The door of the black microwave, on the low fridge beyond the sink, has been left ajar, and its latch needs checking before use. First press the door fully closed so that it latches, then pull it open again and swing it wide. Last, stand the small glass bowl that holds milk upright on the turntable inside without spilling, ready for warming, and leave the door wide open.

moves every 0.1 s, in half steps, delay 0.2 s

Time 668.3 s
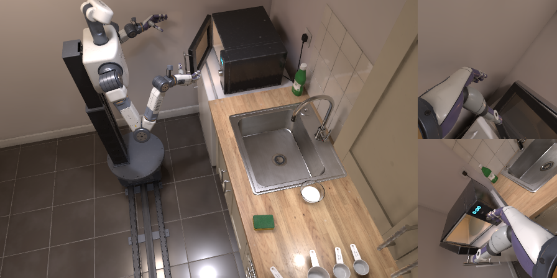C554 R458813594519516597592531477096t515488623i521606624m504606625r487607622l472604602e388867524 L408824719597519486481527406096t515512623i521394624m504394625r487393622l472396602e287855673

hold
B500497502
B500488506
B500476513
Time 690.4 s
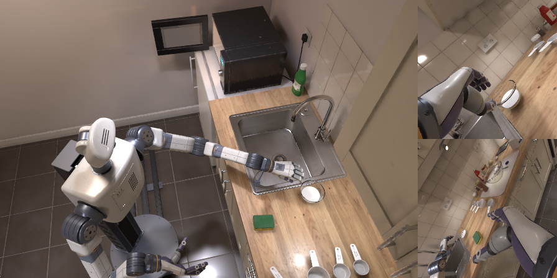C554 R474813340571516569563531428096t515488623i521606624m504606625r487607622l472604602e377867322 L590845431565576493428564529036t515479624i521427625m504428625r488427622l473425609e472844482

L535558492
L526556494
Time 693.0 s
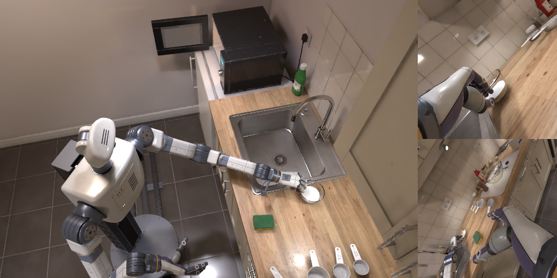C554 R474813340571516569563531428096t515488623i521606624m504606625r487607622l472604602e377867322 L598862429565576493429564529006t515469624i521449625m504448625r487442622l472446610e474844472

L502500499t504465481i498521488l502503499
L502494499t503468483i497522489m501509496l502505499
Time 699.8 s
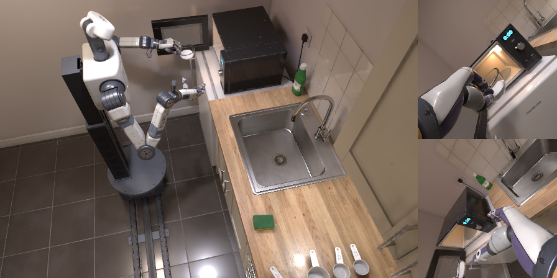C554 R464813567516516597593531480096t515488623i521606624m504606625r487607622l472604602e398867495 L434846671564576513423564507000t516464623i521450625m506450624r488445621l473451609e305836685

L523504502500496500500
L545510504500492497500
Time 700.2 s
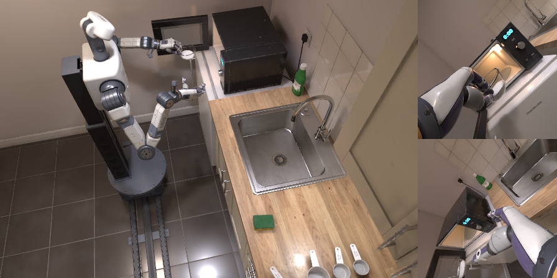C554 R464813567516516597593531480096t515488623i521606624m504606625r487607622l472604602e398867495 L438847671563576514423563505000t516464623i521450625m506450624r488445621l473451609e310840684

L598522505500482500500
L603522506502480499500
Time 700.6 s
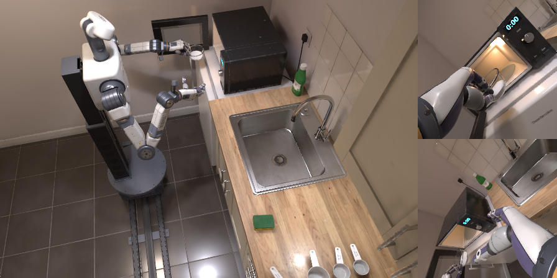C554 R465813567516516597593531480096t515488623i521606624m504606625r487607622l472604602e398867495 L458853673561576522423563495000t516464623i521450625m506450624r488445621l473451609e332856677

L602518514500486500500
L599512520500490500500
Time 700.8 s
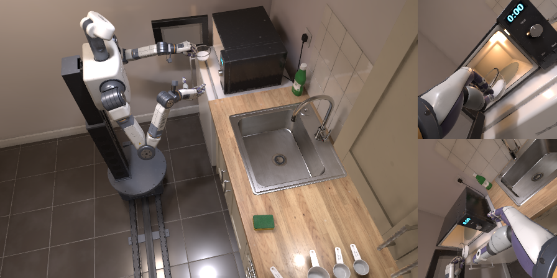C554 R465813567516516597593531480096t515488623i521606624m504606625r487607622l472604602e398867495 L469855673560576525424564490000t516464623i521450625m506450624r488445621l473451609e343860671

L598510525
L597508529500498497500
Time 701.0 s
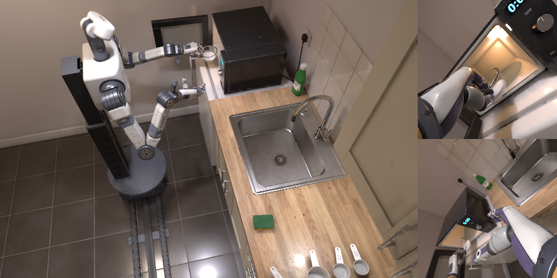C554 R465813567516516597593531480096t515488623i521606624m504606625r487607622l472604602e398867495 L477856674559576527423563488000t516464623i521450625m506450624r488445621l473451609e354862668

L596506532
L596504532t503465482i497524486m499508496r500505498
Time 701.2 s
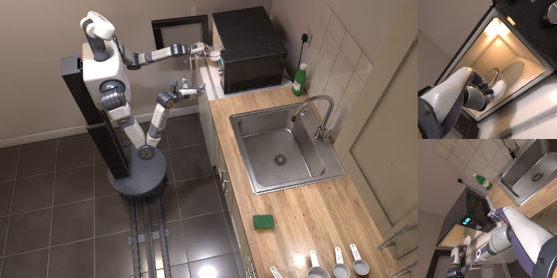C554 R465813567516516597593531480096t515488623i521606624m504606625r487607622l472604602e398867495 L489857677558576528424563487000t516464623i521450625m506450624r488445621l473451609e363860667

L596504532
L594506532
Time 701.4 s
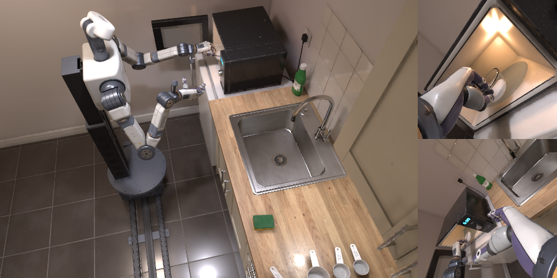C554 R465813567516516597593531480096t515488623i521606624m504606625r487607622l472604602e398867495 L497858680558576528424563487000t516464623i521450625m506450624r488445621l473451609e373858666

L591506532m500506497
L577508527
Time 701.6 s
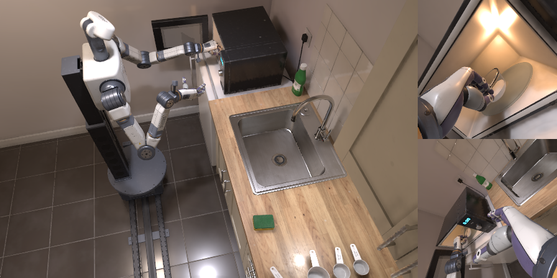C554 R465813567516516597593531480096t515488623i521606624m504606625r487607622l472604602e398867495 L507859682558576528424563487000t516464623i521450625m504450624r488445621l473451609e382854665

L563512523
L542516517
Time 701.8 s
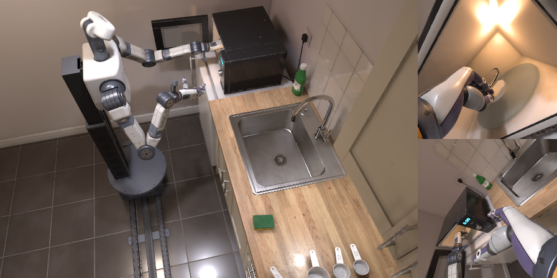C554 R465813567516516597593531480096t515488623i521606624m504606625r487607622l472604602e398867495 L518860686559576528424563487000t516464623i521450625m504450624r488445621l473451609e390849663

L527518511
L514520507
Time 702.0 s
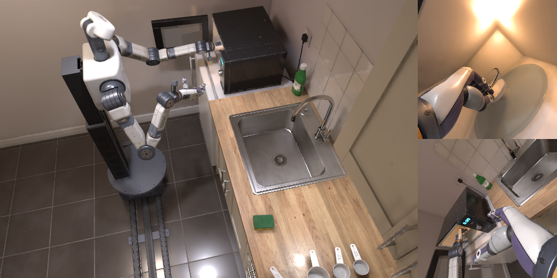C554 R465813567516516597593531480096t515488623i521606624m504606625r487607622l472604602e398867495 L523861687559576528424563487000t516464623i521450625m504450624r488445621l473451609e395845661

L505518503
L501512502
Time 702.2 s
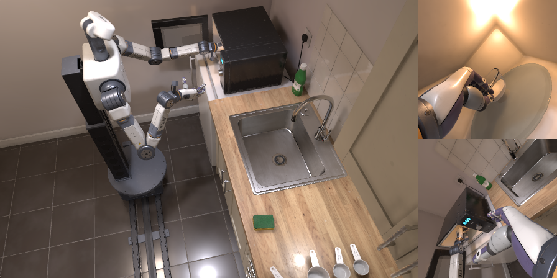C554 R465813567516516597593531480096t515488623i521606624m504606625r487607622l472604602e398867495 L525863688559576528424564487000t516464623i521450625m504450624r488445621l473451609e397844660

L501506502
hold
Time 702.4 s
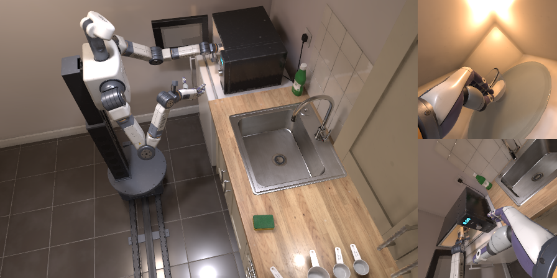C554 R465813567516516597593531480096t515488623i521606624m504606625r487607622l472604602e398867495 L526865688559576528424564487000t516464623i521450625m504450624r488445621l473451609e397844660

hold
hold
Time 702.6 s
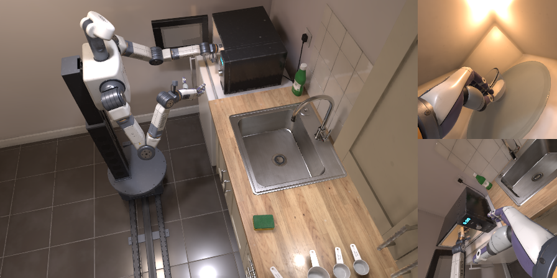C554 R464813567516516597593531480096t515488623i521606624m504606625r487607622l472604602e398867495 L526865688559576528424564487000t516464623i521450625m503450624r488445621l473451609e398844659

Lt501481493i499513494m501503498r500503499
Lt500501500i500501500m500501500r500500501
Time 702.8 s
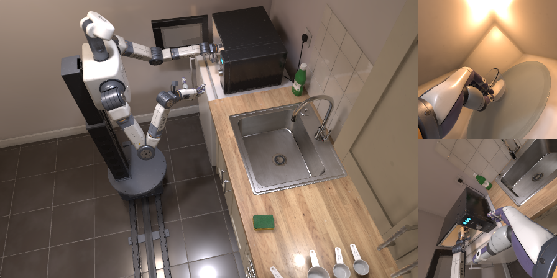C554 R464813567516516597593531480096t515488623i521606624m504606625r487607622l472604602e398867495 L526865688559576528424564487000t516464623i521450625m504450624r488445621l473451609e398844659

L498502501t500502500i499498500m500498500r500498500l500498500
L498498501t499502499i497494500m499495500r500496500l500496500
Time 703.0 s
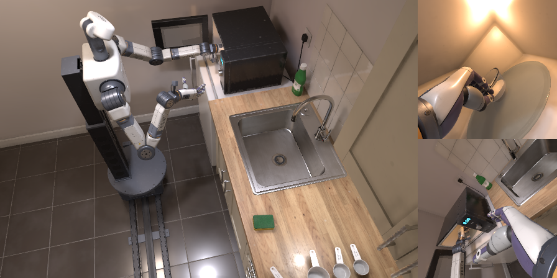C554 R464813567516516597593531480096t515488623i521606624m504606625r487607622l472604602e398867495 L526865688559576528424564487000t517466624i525451625m504450624r488445621l473451609e398844659

L497494500t499508500i498486500m500485500r500488500l499486501
L493486498t499522500i500470500m500473500r499475500l499474500
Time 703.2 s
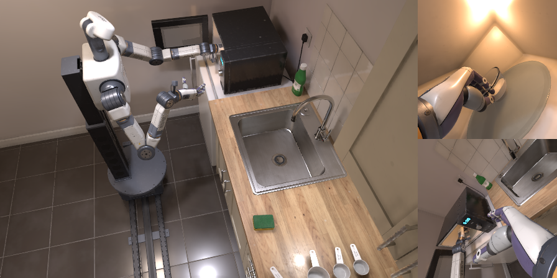C554 R464813567516516597593531480096t515488623i521606624m504606625r487607622l472604602e398867495 L526865688559576528424564487003t517467624i522449625m504449625r488444622l473450609e397844660

L481478495t499530501i499471501m500471501r501470499l500469501
L467472491t499521500i499474500m501480501r500481500l500473499e465516524
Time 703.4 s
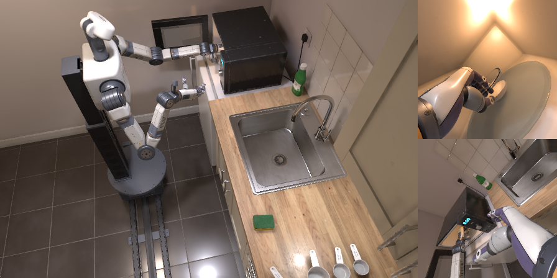C554 R465813567516516597593531480096t515488623i521606624m504606625r487607622l472604602e398867495 L525864688559576528424564487024t516475624i522436625m503436625r487432622l472438610e397845660

L444474482i499487500m501486500r500489499l501486499
L424478474l501494498
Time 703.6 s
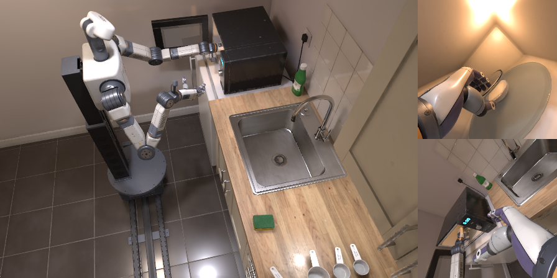C554 R465813567516516597593531480096t515488623i521606624m504606625r487607622l472604602e398867495 L523861688559576528424564487056t515491625i521420626m503421625r488416622l472420611e393846662

L408486470l501496499
L397490466l500497499
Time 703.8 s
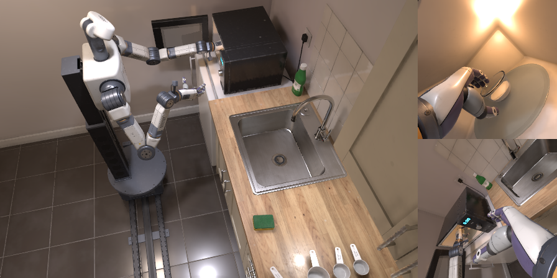C554 R465813567515516597593531480096t515488623i521606624m504606625r487607622l472604602e398867495 L515859685559576528424564487069t515496624i521411626m504412625r487411621l472412609e386851665

L391494465l500499500
L388496465l500499500
